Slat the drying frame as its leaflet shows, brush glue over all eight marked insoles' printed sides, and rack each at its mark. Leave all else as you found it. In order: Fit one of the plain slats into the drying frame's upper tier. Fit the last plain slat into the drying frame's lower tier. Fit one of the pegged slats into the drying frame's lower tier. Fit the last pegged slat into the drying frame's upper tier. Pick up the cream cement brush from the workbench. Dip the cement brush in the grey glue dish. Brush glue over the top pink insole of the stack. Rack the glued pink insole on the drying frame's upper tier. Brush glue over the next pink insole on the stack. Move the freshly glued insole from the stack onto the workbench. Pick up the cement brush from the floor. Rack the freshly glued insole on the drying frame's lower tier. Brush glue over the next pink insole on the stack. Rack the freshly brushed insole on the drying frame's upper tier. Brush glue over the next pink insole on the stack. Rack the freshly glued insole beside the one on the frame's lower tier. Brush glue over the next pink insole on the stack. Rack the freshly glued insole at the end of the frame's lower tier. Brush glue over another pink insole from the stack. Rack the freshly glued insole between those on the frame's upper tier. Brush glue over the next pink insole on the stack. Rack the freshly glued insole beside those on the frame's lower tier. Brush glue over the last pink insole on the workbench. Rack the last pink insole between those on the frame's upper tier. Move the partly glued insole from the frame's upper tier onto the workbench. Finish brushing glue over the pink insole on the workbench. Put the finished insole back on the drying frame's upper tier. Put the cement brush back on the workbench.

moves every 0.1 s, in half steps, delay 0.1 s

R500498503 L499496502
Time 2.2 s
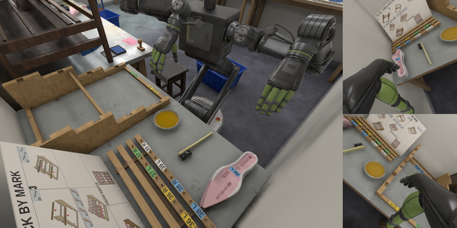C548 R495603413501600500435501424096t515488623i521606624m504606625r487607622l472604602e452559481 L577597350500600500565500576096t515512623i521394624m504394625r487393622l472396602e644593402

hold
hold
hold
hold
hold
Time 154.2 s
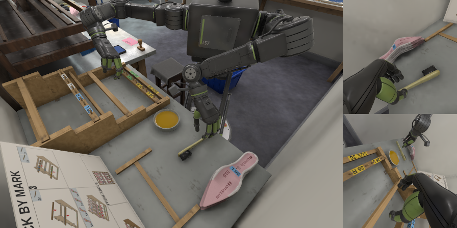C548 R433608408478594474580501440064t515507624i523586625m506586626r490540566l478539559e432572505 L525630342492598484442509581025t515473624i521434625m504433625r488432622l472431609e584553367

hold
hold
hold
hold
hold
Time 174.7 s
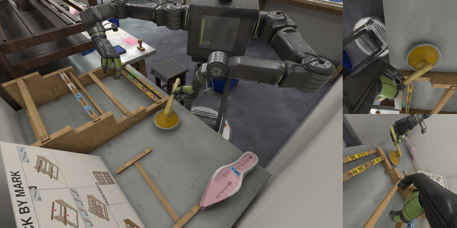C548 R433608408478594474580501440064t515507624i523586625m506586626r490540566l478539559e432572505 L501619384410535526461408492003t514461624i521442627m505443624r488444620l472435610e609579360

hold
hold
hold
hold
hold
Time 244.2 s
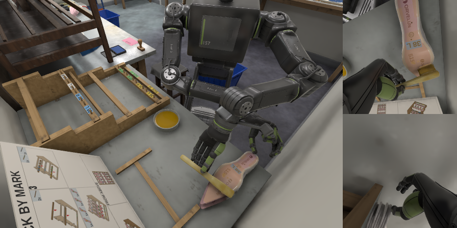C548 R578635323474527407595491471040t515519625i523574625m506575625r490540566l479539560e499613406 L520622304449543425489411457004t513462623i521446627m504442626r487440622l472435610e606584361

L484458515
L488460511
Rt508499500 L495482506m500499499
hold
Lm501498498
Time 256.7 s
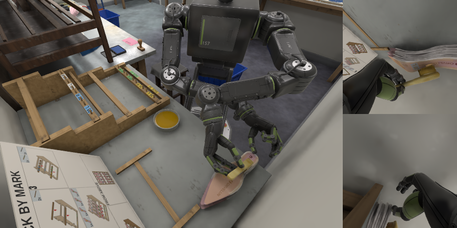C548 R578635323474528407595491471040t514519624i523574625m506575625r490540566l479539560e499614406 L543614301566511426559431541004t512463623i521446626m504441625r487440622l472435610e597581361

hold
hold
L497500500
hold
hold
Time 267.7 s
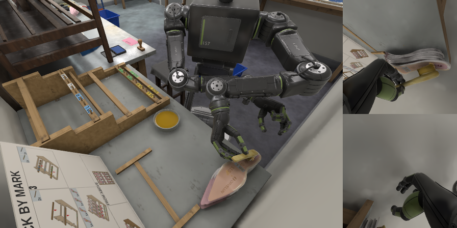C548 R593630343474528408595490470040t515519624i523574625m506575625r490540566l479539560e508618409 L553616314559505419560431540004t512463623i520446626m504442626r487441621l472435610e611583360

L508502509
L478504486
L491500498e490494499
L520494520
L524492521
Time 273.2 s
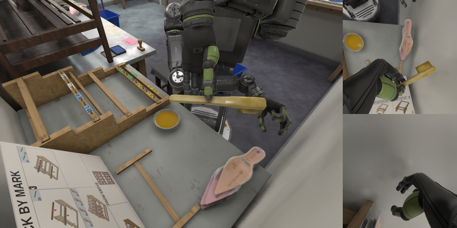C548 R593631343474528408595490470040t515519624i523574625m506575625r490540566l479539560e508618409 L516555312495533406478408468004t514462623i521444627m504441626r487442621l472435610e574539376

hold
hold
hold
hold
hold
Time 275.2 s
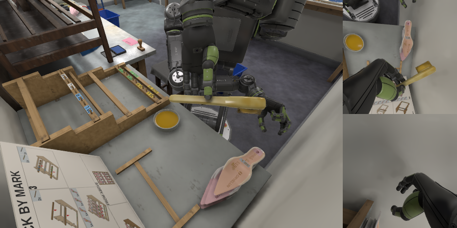C548 R593631343474528408595490470040t515519624i523574625m506575625r490540566l479539560e508618409 L516555312495534406478408468004t514462623i521444627m504441626r487442621l472435610e574539377

hold
hold
hold
hold
hold
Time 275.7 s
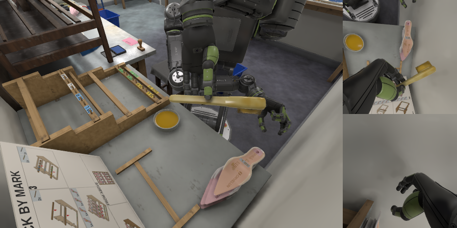C548 R593631343474528408595490470040t515519624i523574625m506575625r490540566l479539560e508618409 L516556312495534406478408468004t514462623i521444627m504441626r487442621l472435610e574539377

hold
hold
hold
hold
hold
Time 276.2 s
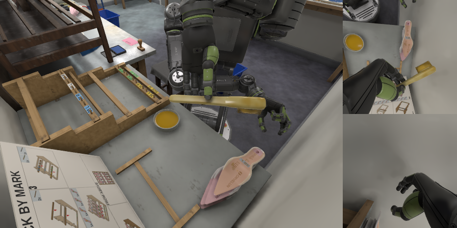C548 R593631343474528408595490470040t515519624i523574625m506575625r490540566l479539560e508618409 L516556312495534406478408468004t514462623i521444627m504441626r487442621l472435610e574539377

R496508483
R492520464
R487526451
R485526453
R485516463
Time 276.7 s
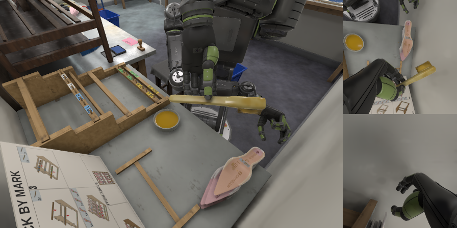C548 R590636334474528408595490470040t515519624i523574625m506575625r490540566l479539560e508618409 L516556312495534406478408468004t514462623i521444627m504441626r487442621l472435610e574539377

R483506474
R483500483
R485498487
R484496488
R484494491
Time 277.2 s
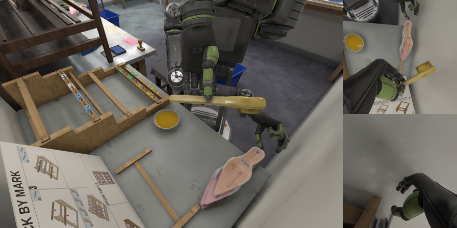C548 R586637328474528408595490470040t515519624i523574625m506575625r490540566l479539560e506617408 L516555312495534406478408468004t514462623i521444627m504441626r487442621l472435610e574539377

R485494492
R484494491e487488494
R482494490
R485494490
R487494491
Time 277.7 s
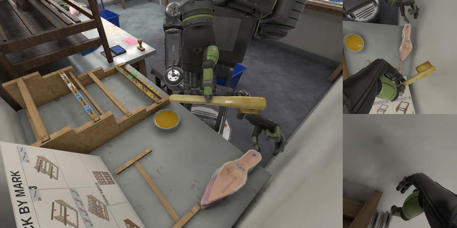C548 R582636325474528408595490470040t515519624i523574625m506575625r490540566l479539560e503615407 L516556312495534406478408468004t514462623i521444627m504441626r487442621l472435610e574539377

R485494492
R490494496
hold
hold
hold
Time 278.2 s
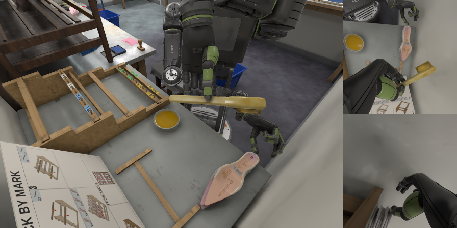C548 R580636324474528408595490470040t515519624i523574625m506575625r490540566l479539560e501615407 L516556312495534406478408468004t514462623i521444627m504441626r487442621l472435610e574539377

hold
hold
hold
hold
hold
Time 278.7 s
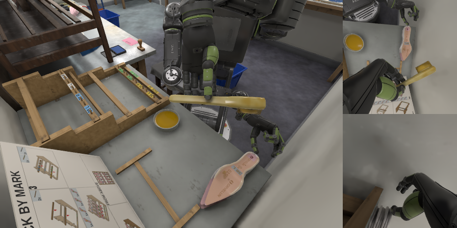C548 R580636324474528408595490470040t515519624i523574625m506575625r490540566l479539560e501615407 L516555312495534406478408468004t514462623i521444627m504441626r487442621l472435610e574539377

hold
hold
hold
hold
hold
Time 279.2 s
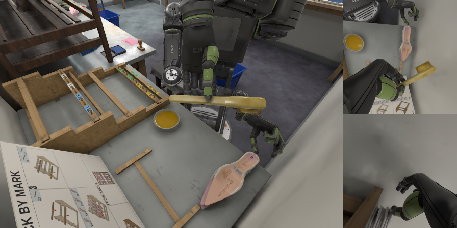C548 R580636324474528408595490470040t515519624i523574625m506575625r490540566l479539560e501615407 L516555312495534406478408468004t514462623i521444627m504441626r487442621l472435610e574539377

hold
hold
hold
hold
hold
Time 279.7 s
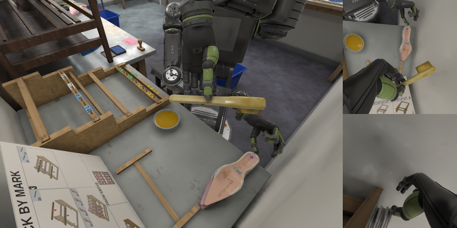C548 R580636324474528408595490470040t515519624i523574625m506575625r490540566l479539560e501615407 L516555312495534406478408468004t514462623i521444627m504441626r487442621l472435610e574539377

hold
hold
hold
hold
hold
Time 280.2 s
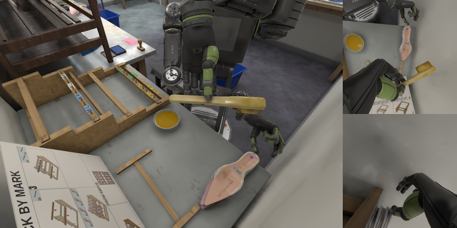C548 R580636324474528408595490470040t515519624i523574625m506575625r490540566l479539560e501615407 L516555312495534406478408468004t514462623i521444627m504441626r487442621l472435610e574539377

hold
hold
R511496512 L506506502496496505500
R522494527 L513516503492490512500
R534488543 L523528501489482519500
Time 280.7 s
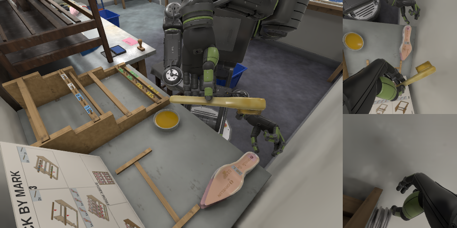C548 R582635326474528408595490470040t515519624i523574625m506575625r490540566l479539560e502615407 L517557312497531405483406470004t514462623i521444627m504441626r487442621l472435610e577540374

R539482555 L526536501486478522500
R540480564 L526540501485476524500
R537480561e520504501 L526540501486476525500
R529482549 L526540501486476525500
R518486531 L527540500486474525500
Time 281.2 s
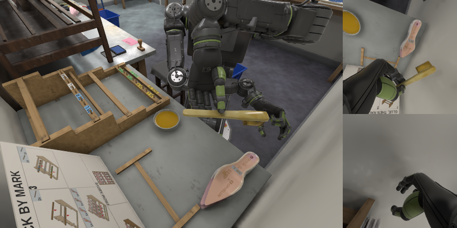C548 R592631341474528408595490471040t515519624i523574625m506575625r490540566l479539560e507617408 L525568311512519403510402483004t514462623i521444627m504441626r487442621l472435610e590546367

R507494517 L527540500485474524500
R500498506 L526540501485476524500
L523538501485476524500
L524538500483476525500
L527538500483476525500
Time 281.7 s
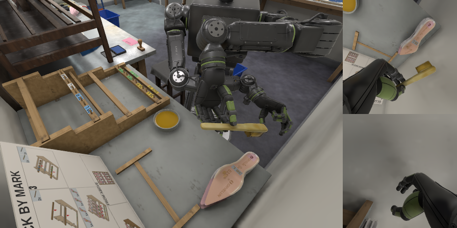C548 R593630343474528408595490470040t515519624i523574625m506575625r490540566l479539560e508618409 L533579311531509405535406503004t514462623i521444627m504441626r487442621l472435610e597553363

L527538500486476525500
L525538498486476525500
L524540500485474524500
L526542501483474525500
L527548502485476524500
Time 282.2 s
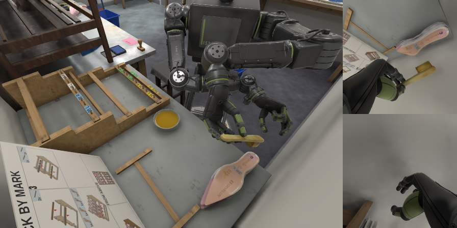C548 R593630343474528408595490470040t515519624i523574625m506575625r490540566l479539560e508618409 L541590310550506414554420526004t514462623i521444627m504441626r487442621l472435610e602561361

L530568508487480518500
L531584514491486513500
L524572515493494508500
L515554513
L505528510500500500500
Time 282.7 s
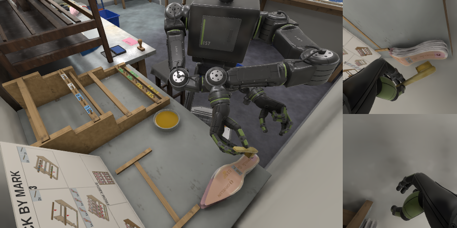C548 R593630343474528408595490470040t515519624i523574625m506575625r490540566l479539560e508618409 L549609313558506419559429538004t514462623i521444627m504441626r487442621l472435610e606573360

hold
hold
hold
hold
hold
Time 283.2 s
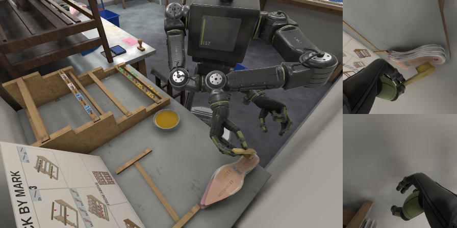C548 R593630343474528408595490470040t515519624i523574625m506575625r490540566l479539560e508618409 L549610313558506419559429537004t514462623i521444627m504441626r487442621l472435610e607574360

hold
L529506528503498500500e523496498
L551516548506496500500
L530522529
L491524498501498498500
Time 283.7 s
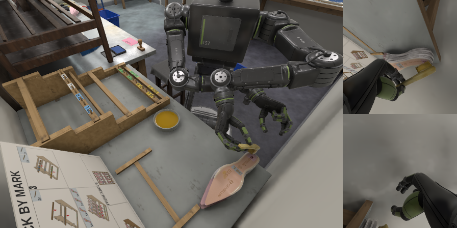C548 R593630343474528408595490470040t515519624i523574625m506575625r490540566l479539560e508618409 L555614319559508420559428536004t514462623i521444627m504441626r487442621l472435610e612574360

L458516472501498498500
L445504465
L472484483
L509472508m501501499r501505498
L547478522
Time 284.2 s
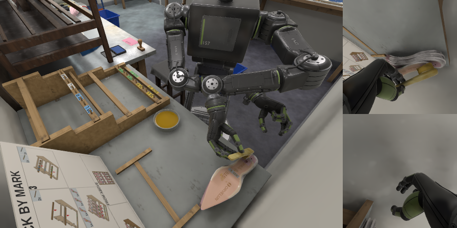C548 R593630342474528408595490470040t515519624i523574625m506575625r490540566l479539560e508618409 L549613314560508421558427536004t513462623i521445626m504441625r487441621l472435610e606575360

L564494524e562490499
L535512509r500502499
L492520491
R496496502 L457514473
L447502467
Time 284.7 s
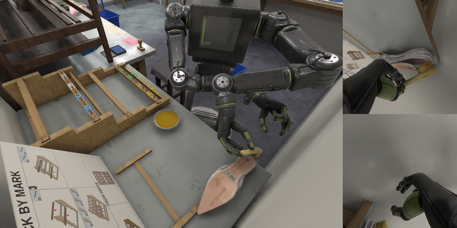C548 R593630343474528408595490470040t515519624i523574625m506575625r490540566l479539560e508618408 L553616313560508421558427536004t513462623i521445627m505442625r488441621l472435610e609575360

L472484483
L509472508
L542478531
L551494542
L524512521
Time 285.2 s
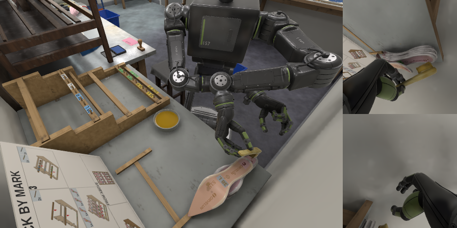C548 R593630343474528408595490470040t515519624i523574625m506575625r490540566l479539560e508618408 L556613316560509420559427536004t513462623i521445627m505442625r488442621l472435610e613574360

L488522495
L457516473e460506500
L448500465e452496500
L465478483
L489464504
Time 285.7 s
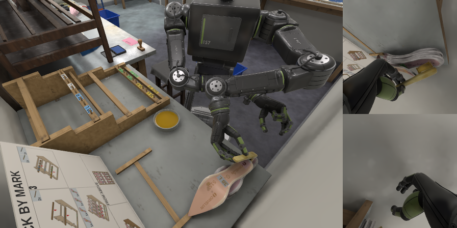C548 R593631343474528408595490470040t515519624i523574625m506575625r490540566l479539560e508618409 L549615311560508421558427536004t513462623i521445627m505442625r488442621l472435610e605575360

L501466508
hold
hold
L499498502
hold
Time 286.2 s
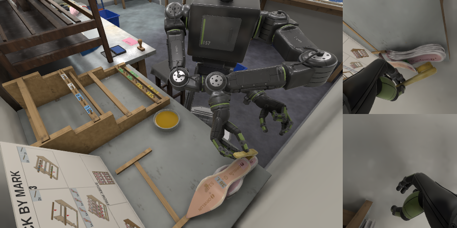C548 R593630343474528408595490470040t515519624i523574625m506575625r490540566l479539560e508617409 L549611311560508421558427536004t513462623i521445627m505442625r488442621l472435610e606573360

hold
hold
hold
hold
hold
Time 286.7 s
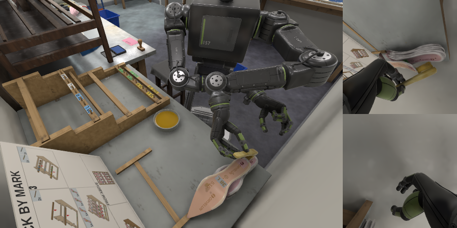C548 R593630343474528408595490470040t515519624i523574625m506575625r490540566l479539560e508617409 L549611311560508421558427536004t513462623i521445627m505442625r488442621l472435610e606573360

hold
hold
hold
hold
hold
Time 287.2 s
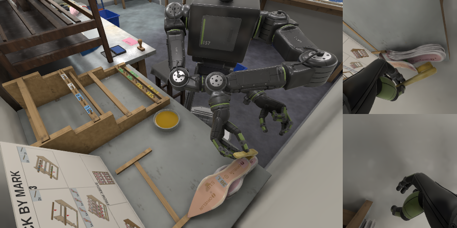C548 R593630343474528408595490470040t515519624i523574625m506575625r490540566l479539560e508617409 L549611311560508421558427536004t513462623i521445627m505442625r488442621l472435610e606573360

hold
hold
hold
hold
hold
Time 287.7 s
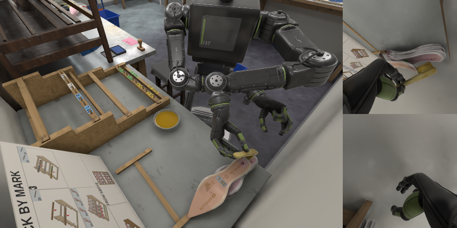C548 R593630343474528408595490470040t515519624i523574625m506575625r490540566l479539560e508617409 L549611311560508421558427536004t513462623i521445627m505442625r488442621l472435610e606573360

hold
hold
hold
hold
hold
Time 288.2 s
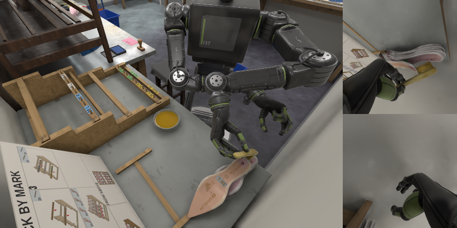C548 R593630343474528408595490470040t515519624i523574625m506575625r490540566l479539560e508617409 L549611311560508421558427536004t513462623i521445627m505442625r488442621l472435610e606573360

hold
hold
hold
hold
hold
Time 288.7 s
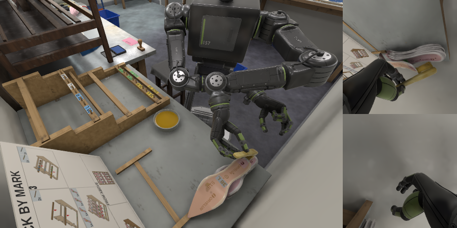C548 R593630343474528408595490470040t515519624i523574625m506575625r490540566l479539560e508617409 L549611311560508421558427536004t513462623i521445627m505442625r488442621l472435610e606573360

L502480507
L506460511
L502434507501504498500
L492416501502508494500
L479422500508514485500
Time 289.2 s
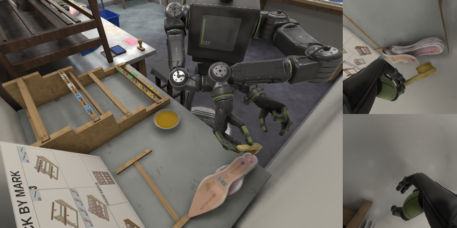C548 R593630343474528408595490470040t515519624i523574625m506575625r490540566l479539560e508617409 L549598312558508419558426534004t513462623i521445627m505442625r488442621l472435610e608567360

L470438503513518479500
L469450505514522478500e483460507
L469456505514524478500
L470458503513524476500
L469460505514524478500
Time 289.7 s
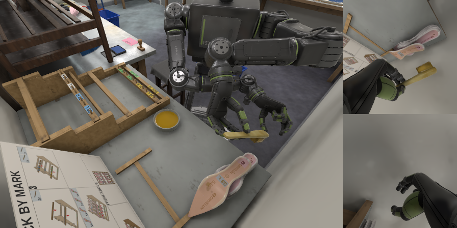C548 R593630343474528408595490470040t515519624i523574625m506575625r490540566l479539560e508618409 L541585312542508410545412513004t513462623i521445627m505442625r488442621l472435610e603557362

L469460505514524478500
L469458502514524478500
L469458502514524478500
L470458503513524476500
L470458503513524476500
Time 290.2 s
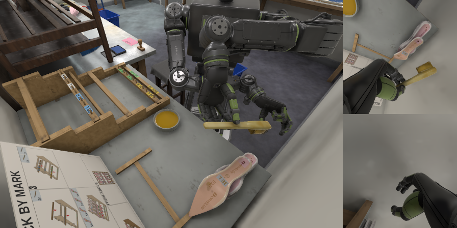C548 R593630343474528408595490470040t515519624i523574625m506575625r490540566l479539560e508618409 L532575312524514404525403492004t513462623i521445627m505442625r488442620l472435610e596550364

L469458505514524478500
L469458505514522478500
L469458502513522476500
L469458502513524476500
L469458502513524476500
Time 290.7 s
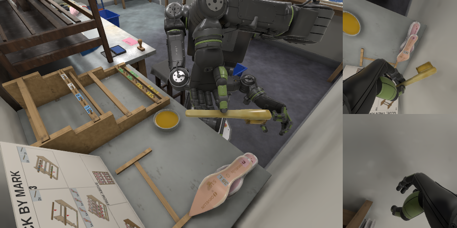C548 R593630343474528408595490470040t515519624i523574625m506575625r490540566l479539560e508618409 L523564312507524403500403476004t513462623i521445627m505442625r488442620l472435610e586543369

L472458502511524478500
L475462502511520481500
L480472501508514485500
L486484504505510491500
L492488503502506494500
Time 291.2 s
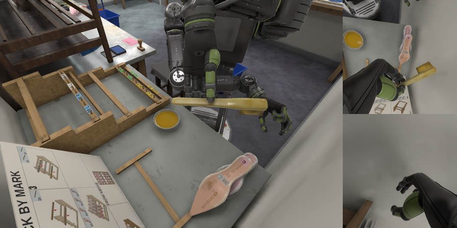C548 R593630343474528408595490470040t515519624i523574625m506575625r490540566l479539560e508618409 L517557312496533406480407468004t513462623i521445627m505442625r488442620l472435610e576540375

L496490502501504496500
hold
hold
hold
hold
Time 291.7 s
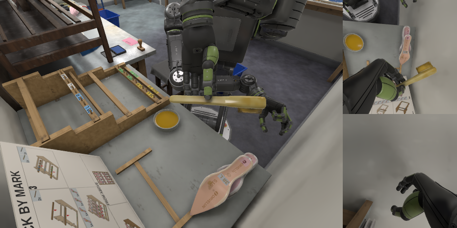C548 R593630343474528408595490470040t515519624i523574625m506575625r490540566l479539560e508618409 L516556312495534406478408468004t513462623i521445627m505442625r488442620l472435610e574539377

hold
hold
R496494499504502498500t500490500i500510500m500510500
R490490494510504495500t500484500i500516500m500516500
R479482487516506490500
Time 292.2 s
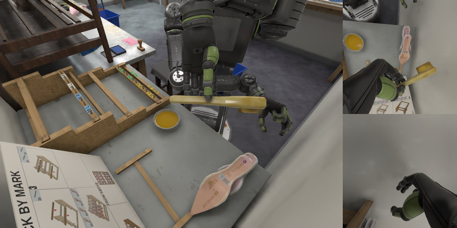C548 R592629342473532409594490469056t515512624i523583625m506583625r490540566l479539560e508617408 L516556312495534406478408468004t513462623i521445627m505442625r488442620l472435610e574539376

R472478481523510486500
R469474478527512481500e484466478
R467472477530512481500e475444468
R466470475530512481500e472436468
R464472477530514481500e474434472
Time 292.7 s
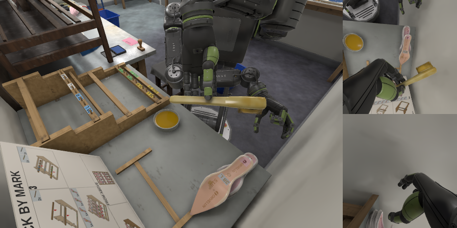C548 R584624336472558424588485456072t515503624i523590625m506590625r490540566l479539560e503606402 L516556312495534406478408468004t513462623i521445627m505442625r488442620l472435610e574539377

R463472476530514481500e474432475
R464472474530512481500e473432479
R464474474530512481500e475432483
R464474474531512479500e474432488
R464474474531512479500e479434490
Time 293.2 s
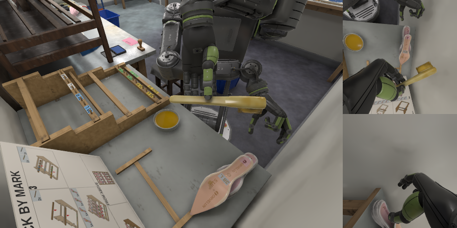C548 R574619329476581447579485441072t515503624i523590625m506590625r490540566l479539560e496588397 L516556312495534406478408468004t513462623i521445627m505442625r488442620l472435610e574539376

R463474473531514482500e484436494
R463478470530514481500e491444495
R461486469530512481500e490454499
R456492462530512481500e498464499
R453498456530512481500e510482498 Le497500500
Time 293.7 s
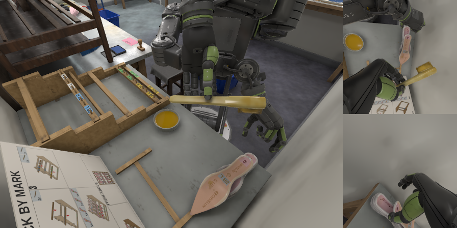C548 R563616320487596476568491428072t515503624i523590625m506590625r490540566l479539560e493573396 L516556312495534406478408468004t513462623i521445627m505442625r488442620l472435610e574539376

R454506452530512481500e525498495
R456510453527512481500e541500496 Le497504503
R468508464520510486500e544502496
R477504477514508491500e538504496
R488504492e523504498
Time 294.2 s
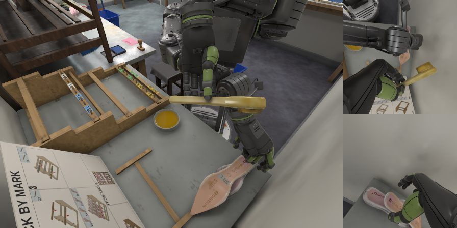C548 R554618310500600499560500420072t515503624i523590625m506590625r490540566l479539560e502573395 L516556312495534406478408468004t513462623i521445627m505442625r488442620l472435610e574539377

Re507502498
hold
hold
hold
hold
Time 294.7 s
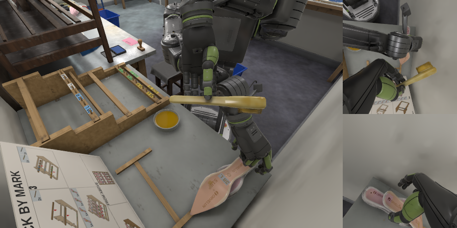C548 R553619310500600500560500420072t515503624i523590625m506590625r490540566l479539560e503573395 L516556312495534406478408468004t513462623i521445627m505442625r488442620l472435610e574539377

hold
hold
hold
hold
hold
